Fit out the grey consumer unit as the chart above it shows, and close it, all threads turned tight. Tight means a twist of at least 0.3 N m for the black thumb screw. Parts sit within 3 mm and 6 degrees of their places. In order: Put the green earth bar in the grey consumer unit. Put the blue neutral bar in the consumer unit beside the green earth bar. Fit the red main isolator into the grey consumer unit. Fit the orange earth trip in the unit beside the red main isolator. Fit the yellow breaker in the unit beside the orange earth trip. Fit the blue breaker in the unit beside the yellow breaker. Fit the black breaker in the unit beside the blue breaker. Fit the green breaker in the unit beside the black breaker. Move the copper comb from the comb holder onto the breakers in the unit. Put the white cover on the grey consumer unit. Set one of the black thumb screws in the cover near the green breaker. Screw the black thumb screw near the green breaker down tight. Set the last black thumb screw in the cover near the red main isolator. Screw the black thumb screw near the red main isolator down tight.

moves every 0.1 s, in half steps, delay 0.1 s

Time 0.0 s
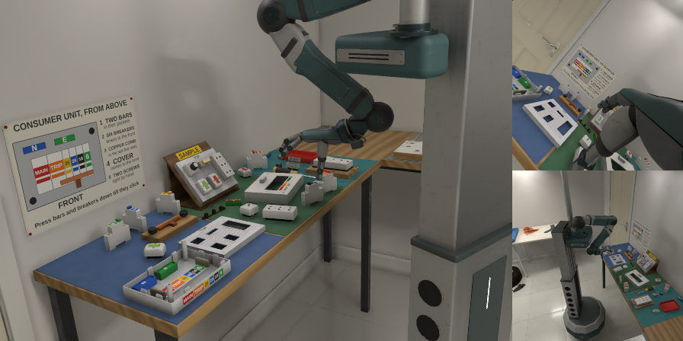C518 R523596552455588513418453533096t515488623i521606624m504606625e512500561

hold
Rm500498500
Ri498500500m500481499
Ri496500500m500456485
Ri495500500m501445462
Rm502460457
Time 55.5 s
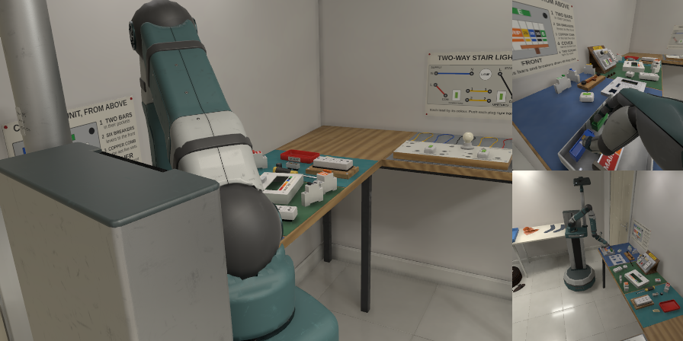C518 R433628490438576521532500595020t514522624i515571626m506544574e464504437

R502526502
R502540502
R502544500
R500538500
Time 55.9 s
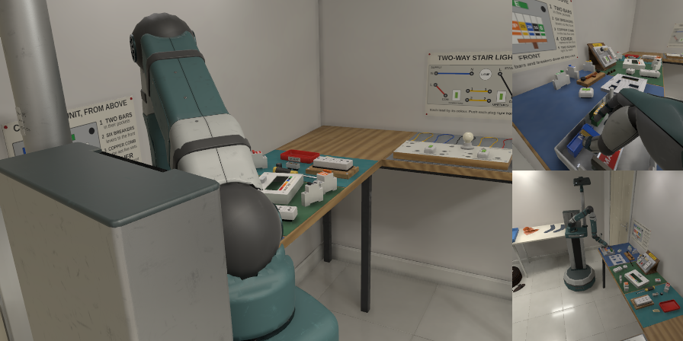C518 R433636491438576521532500595020t514522624i515571626m506544574e463511442

R500526500t501505500i500494500
R502514500
R502504500t501505500i500494500
Rt500504500i500494500
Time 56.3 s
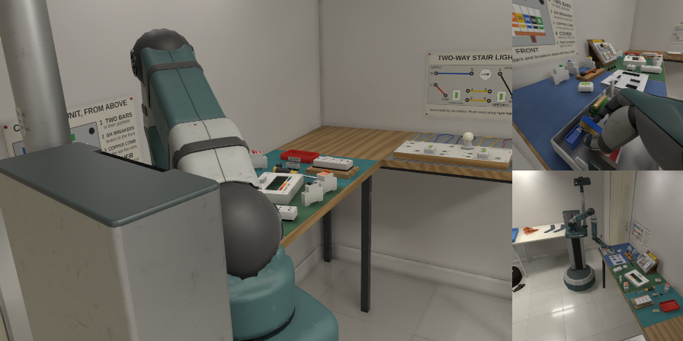C518 R433640491438576521532500595013t516527624i515566626m506544574e462514444

Rt499504500i500494500
Rt499504500i500498500
Rt500504500i500499499
Rt500502499i501493498
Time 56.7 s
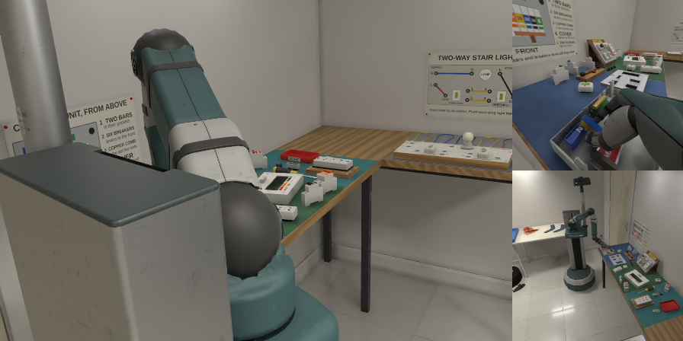C518 R433640491438576521532500595008t515531625i515564626m506544574e462514444

Rt501505498i502489497m500500498
Rt501508497i502485496m500500497
Rt501509498m500500497
Rm500500497
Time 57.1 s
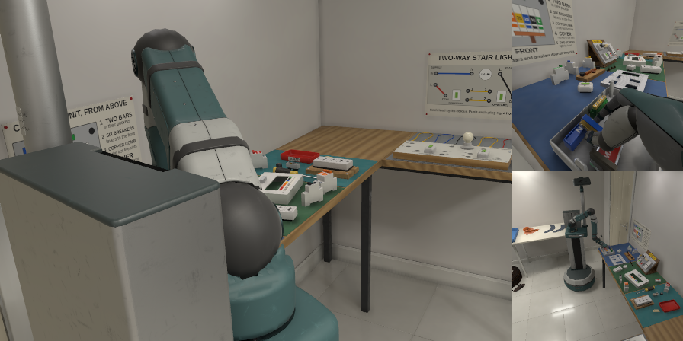C518 R434640491438576521533500595006t515532624i515563626m506544572e462514444

Rt500507498m500500497
Rm500500497
Rm500500497
hold
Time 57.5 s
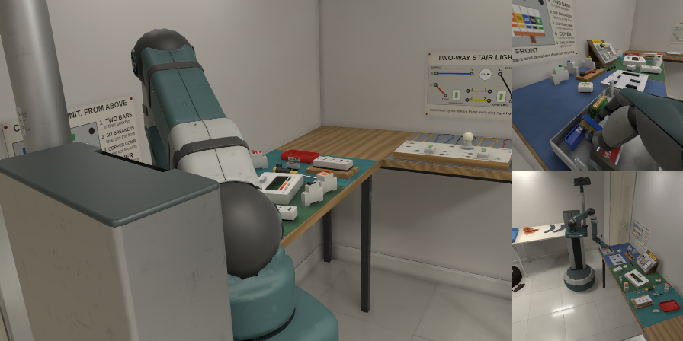C518 R434640491438576521533500595006t515532624i515563626m507544569e462514444

R498494498m500500497
R496490501
R494482501t501507498m500500497
R494476501500498500500
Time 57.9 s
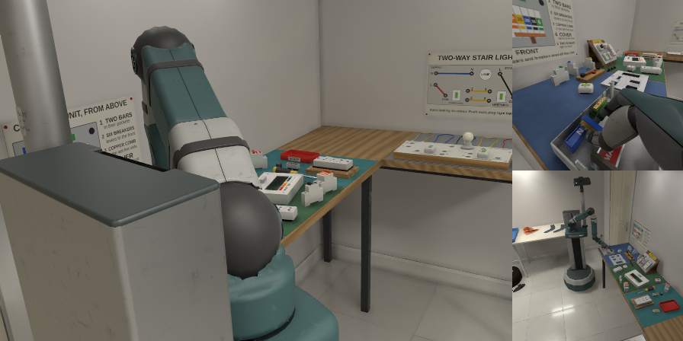C518 R433638491438576521532500595006t515532624i515562626m507544565e462513444

R494468503
R495464505t501510498m500501498
R495464505t501508498i501491497
R493468507t501505499i501494498m500501500
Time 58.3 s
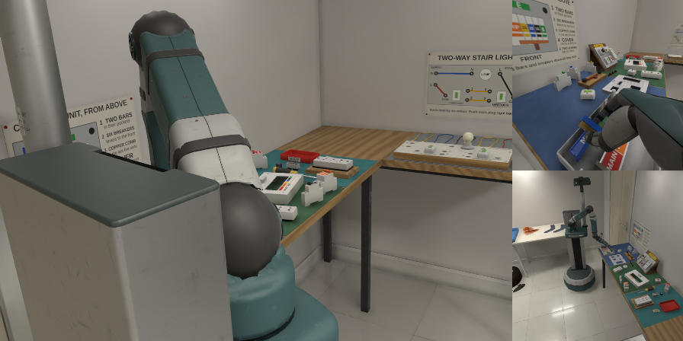C518 R432630492438576521532500595007t515530624i515561626m507545563e464506439

R491476507500498500500t501504499i501495499m500500502
R493484507m500499503
R497492505
Rm500499502
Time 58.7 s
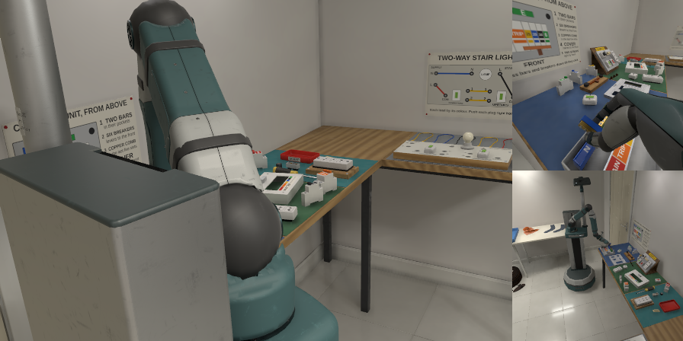C518 R430627493438576520531500595008t515530624i516561626m507544565e464503437

hold
hold
R482502519499496496500
R459506540497490492500
R436508564496486488500
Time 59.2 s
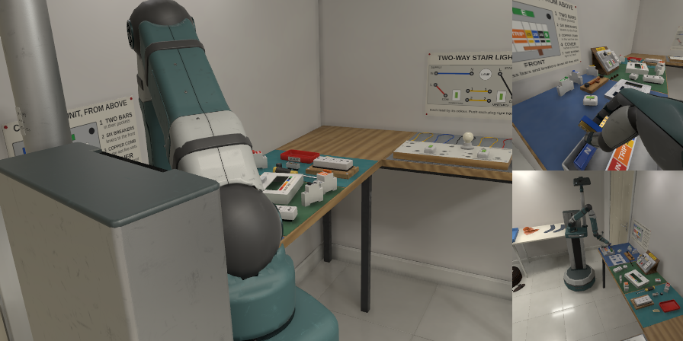C518 R428627496439577519529500596007t515530624i516561626m507544566e463504437

R426512573496484488500t501506499i501493498
R432518562499486490500t501507499i501492498m500501499
R452524543499490492500t501508498i501491497
R475532524499494496500t501509498m500501498
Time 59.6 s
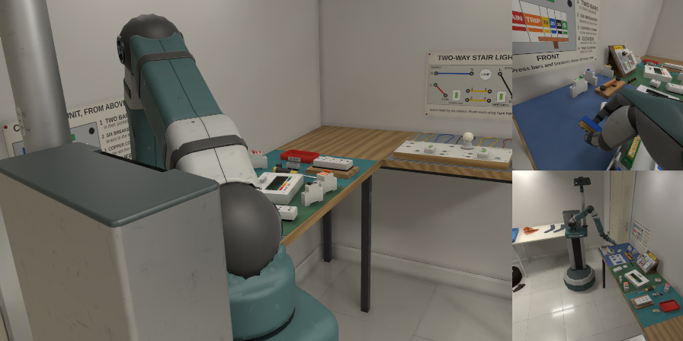C518 R414630508443582511519500598007t515530624i516561626m507544566e458510439

R493538507t501510497i501490497
R500536500t501509497i501491497m500500498
R502528500t501506498i501494498
R502518500t501504499i501495499m500500501
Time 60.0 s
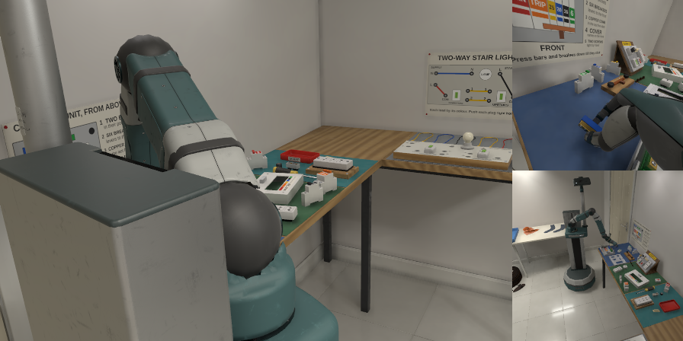C518 R411639511445583509517500599007t516530624i515561626m507545564e455518444

R502514500
R498512500m500500503
R496510503t500505499
R496508503
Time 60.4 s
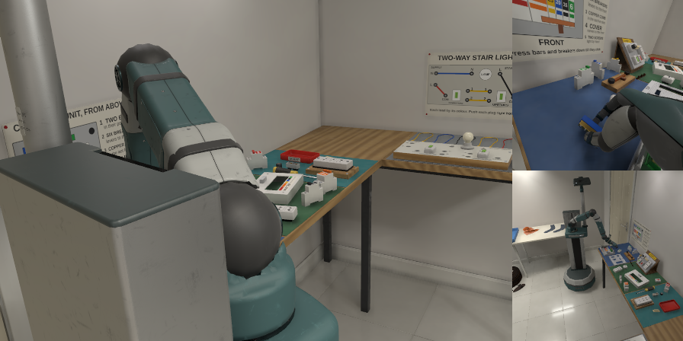C518 R411641511445583509517500599008t516530624i516561626m507545565e455520444

R498506500
R498504500
R498504500500500502500
R498502500
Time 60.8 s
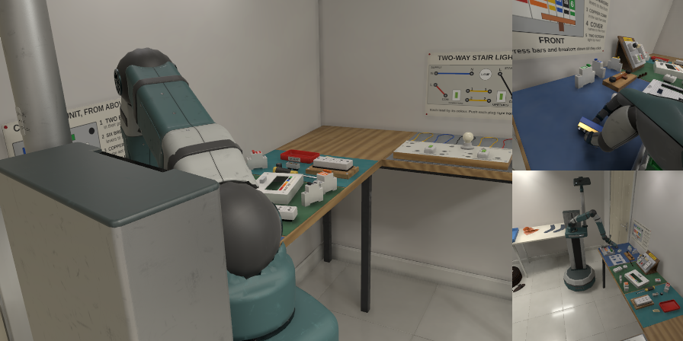C518 R410643511445583509517500599008t516530624i516561626m507545566e454521445

hold
R500502500500500500500
Rt500506499i500494498
Rt500505499i500495499
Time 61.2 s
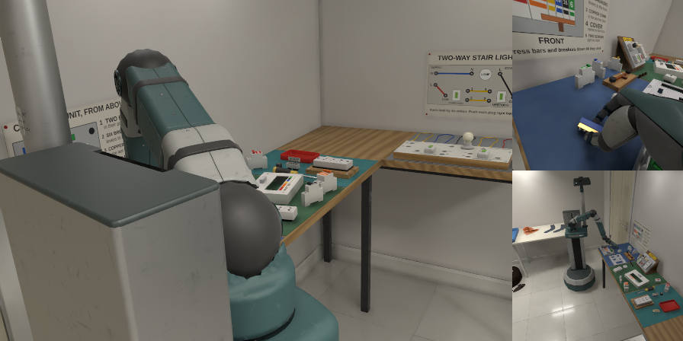C518 R410643512444582510517500599008t516530624i516561626m507545566e454521445

Rt500502500i500498500
Rt500499500i500501500
Rt500497500i500504500
Rt500495500i500506500
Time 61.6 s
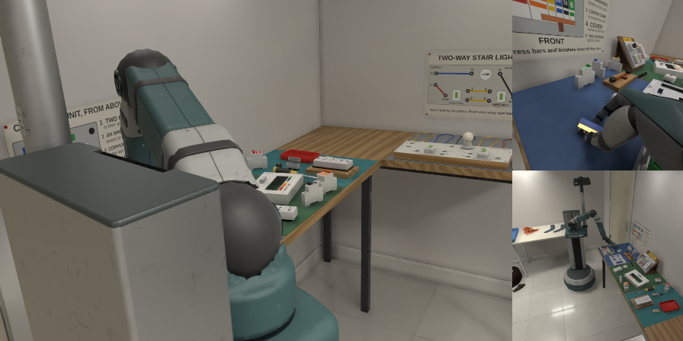C518 R410643512444582510517500599010t516528624i516562626m507545566e454521445

Rt500489500i500514500m500500502
Rt499488500i499514499m499501503
Rt499490500i500512499m499501504
Rt498493499i499506499m500499505
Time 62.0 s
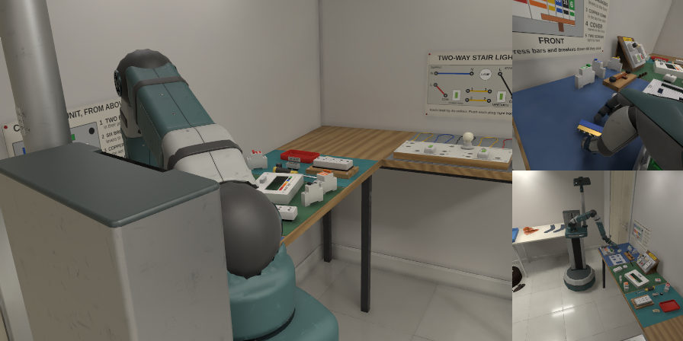C518 R410643512444582510517500599026t516519624i515574625m506545569e454521445

Rt499500500i499500500m500498505
Rt499507500i500496500m500499503
R500500500t500512499i501492500m500500498
R500496500t500513498i501491499
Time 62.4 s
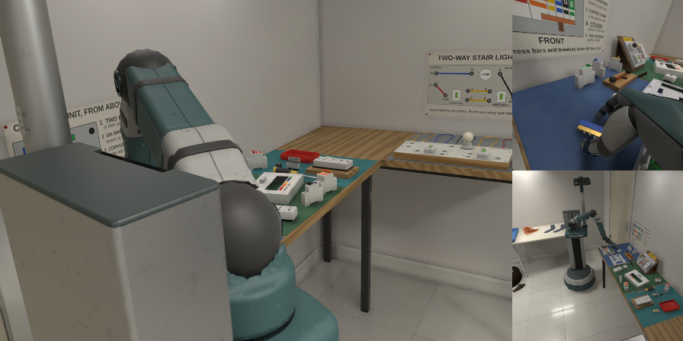C518 R410643511444582510517500599025t516519624i515575625m506544574e454521445

R500478500t499503500i500498500
R500452500t499488501i499510501m500499501
R500426500501496496500t499479501i499517501m500500502
R498412500505490489500t500482500i500514500m500500503
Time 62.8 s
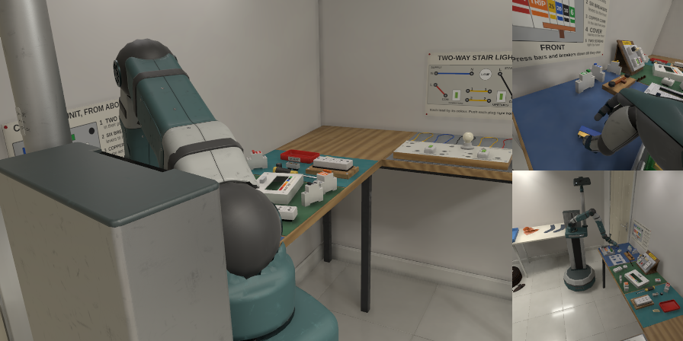C518 R410636511444583510517500599025t515520624i515577625m506543572e455517443

R496424499513476476500
R493448497519462465500t500496500i500503500
R492472497525450452500
R490490497530440443500
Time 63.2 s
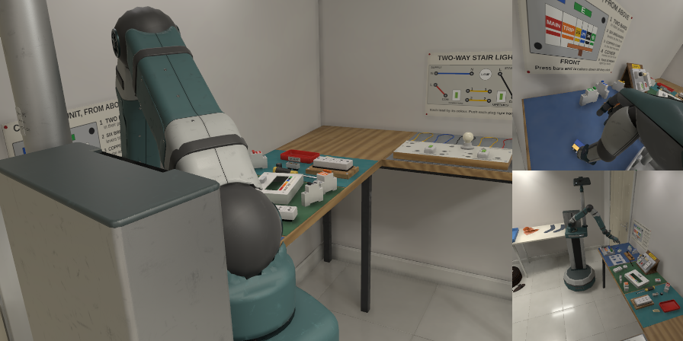C518 R410622511465593510488485598045t515506624i515588625m506544574e458505435

R487498496533434437500
R487500494537430434500
R489500493539428434500
R491502491537432436500
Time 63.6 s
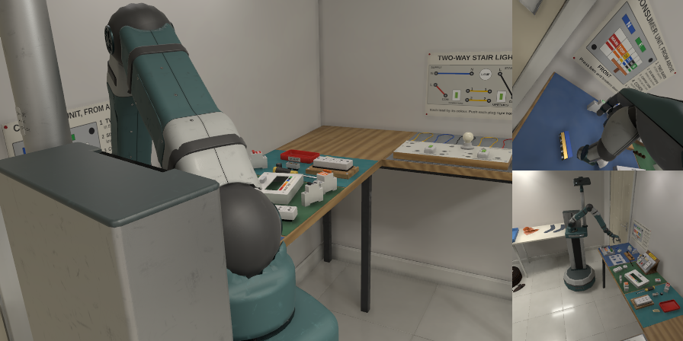C518 R409622511502596529433480571045t515506624i515588625m506544574e456505434

R495502493534440445500
R495504493529448451500
R497504494521462465500
R497502496513476478500
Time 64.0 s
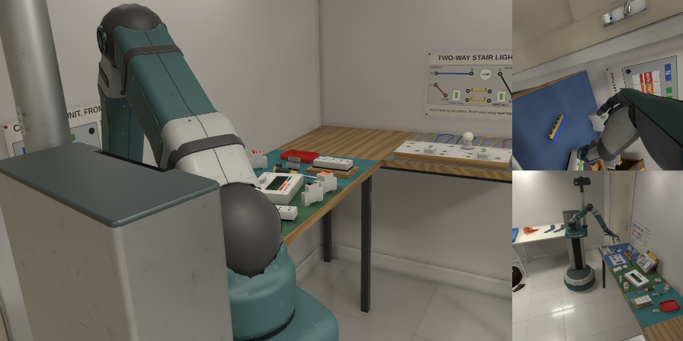C518 R408622511518584552408495539045t515506624i515588625m506544574e454505433

R500500498507488489500
hold
hold
R500512500504498499500
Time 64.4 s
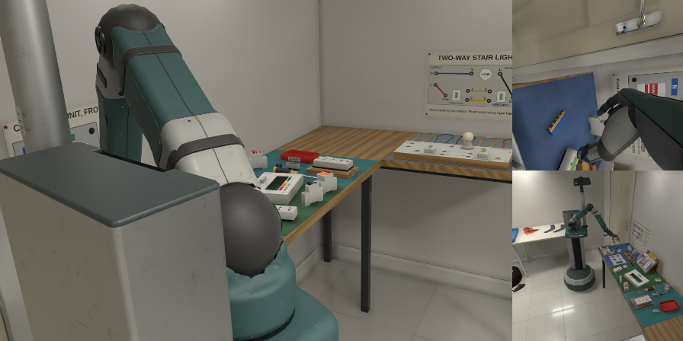C518 R408622511519580557405500532045t515506624i515588625m506544574e453505432

R500526500510494499500
R500540498520488495500
R501550496525484492500
R501556496525486492500
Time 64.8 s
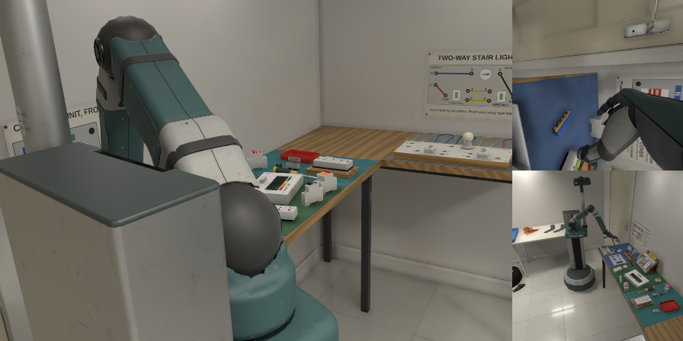C518 R408628511517573566403500526045t515506624i515588625m506544574e452509435

R502558498521488495500
R500552498514494496500
R500544498
R500532500
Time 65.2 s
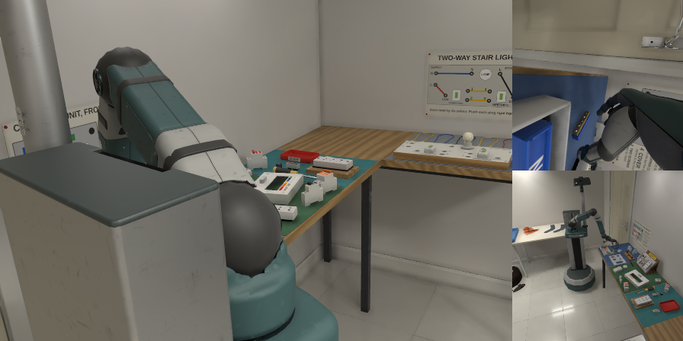C518 R408641511515563576402500519045t515506624i515588625m506544574e447522441

R500520500t500506500i500495500
R500510498
Rt500505500i500495500
R500500500500500500500t500504500i500495500
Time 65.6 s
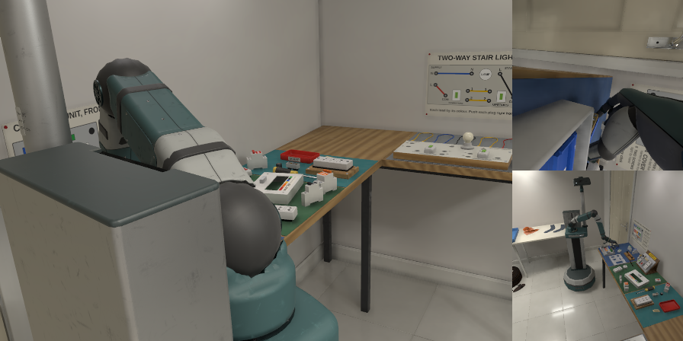C518 R408644511515563576402500519037t515511624i515583625m506544574e446524442

Rt500503500i500495500
Rt500503500i500495500
Rt500503500i500495500
Rt500502500i500497500
Rt501509499i501491499m500500498
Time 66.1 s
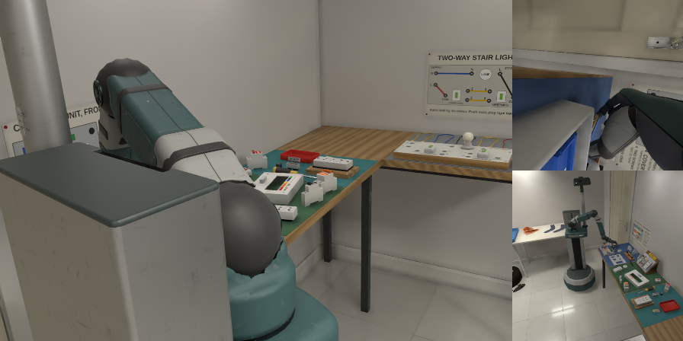C518 R408644511515563576402500519031t515514624i515577626m506544574e446524442

Rt502516498i502485497m500500497
Rt501519497i502482496m500500497
Rt501520497i502481496m500500497
Rm500500497
Rm500500497
Rm500500497
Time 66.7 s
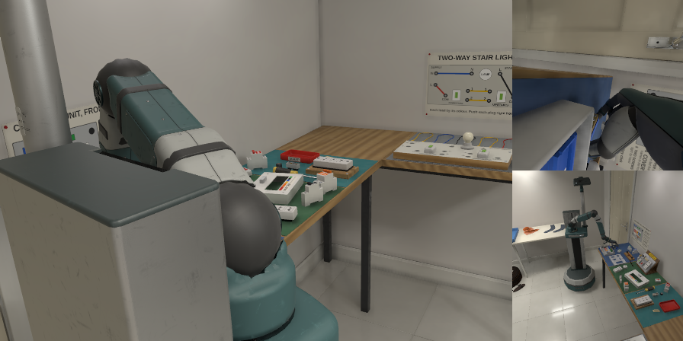C518 R408644511515563576402500519030t515515624i515576625m506544570e446524442

hold
R500498500m500500497
R500496500
R500492500496502501500m500500497
R500490500492504503500
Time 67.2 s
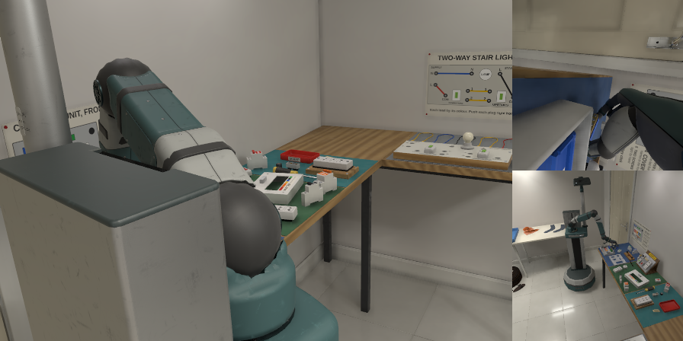C518 R408643511515563576402500519030t515515624i515576625m506544565e446524442

R500490502484508504500
R501490504477512505500m500501499
R499490506469518508500
R499492506464526513500
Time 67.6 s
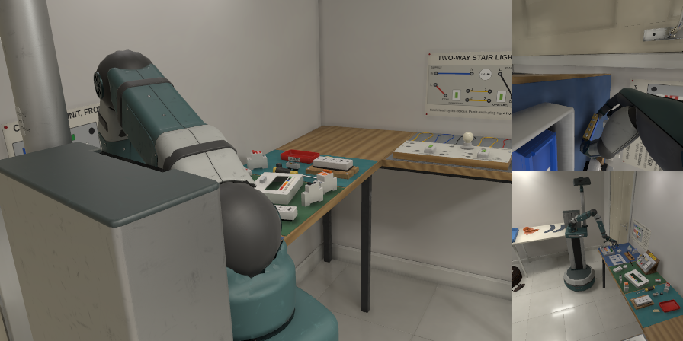C518 R408642511517572567403500525030t515515624i515576625m506544563e448521441

R499492506460534518500
R501494508459542522500
R503496510455552527500
R503496510456560533500
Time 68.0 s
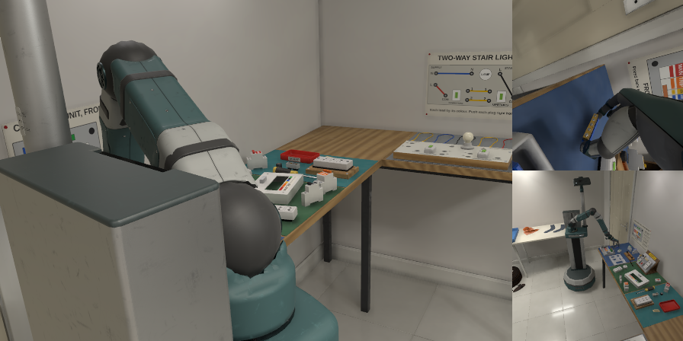C518 R408641511520590538412499548030t515515624i515576625m506545563e450518440

R503496510461568538500
R507498507466576545500
R511500505473578548500
R512500502479574551500
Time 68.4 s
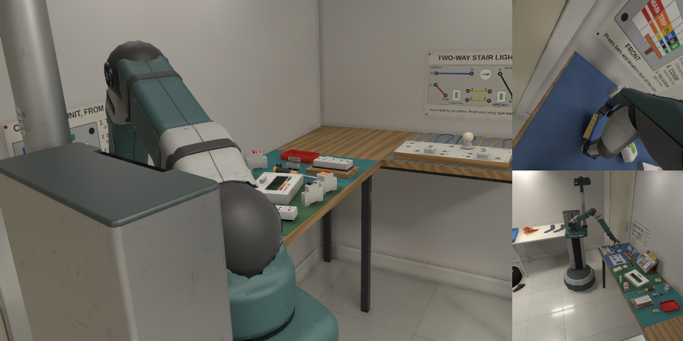C518 R409641512503600502447499585030t515515624i515576625m506545563e452518442

R510500501487568552500
R510502499493558549500
R510504497498548545500
R510506497502538542500
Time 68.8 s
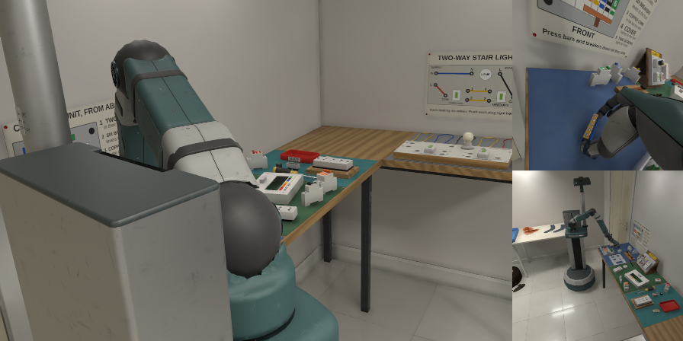C518 R409641512461592500500500600030t515515624i515576625m506545563e454518444

R508506497505530536500
R504506497506520527500
R504508497505512518500
R502508498502508512500
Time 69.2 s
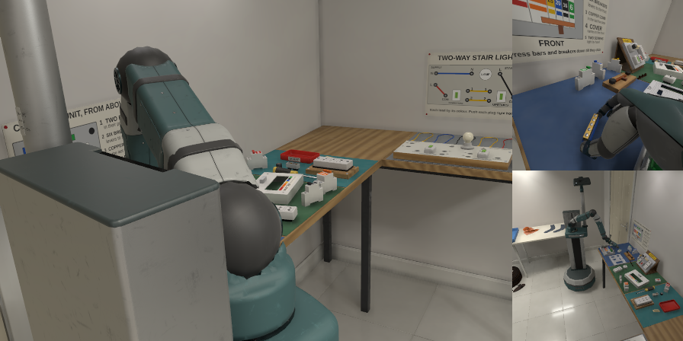C518 R410642512441580512520500598030t515515624i515576625m506545563e454522445

R502504500
R500504500
hold
hold
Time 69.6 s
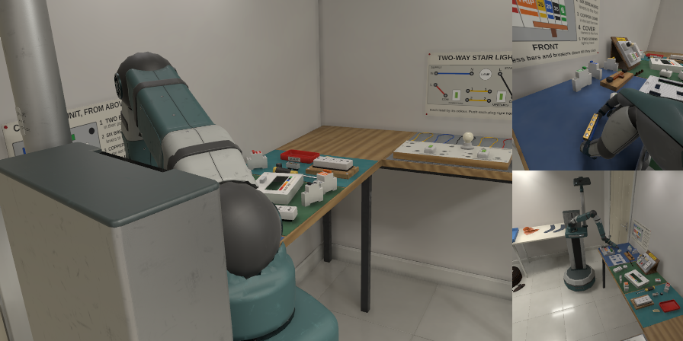C518 R410643512439578514522500597030t515515624i515576625m506545563e454523446

Rt503520497
hold
Rt501515498i501487498
Rt499505500i500495500
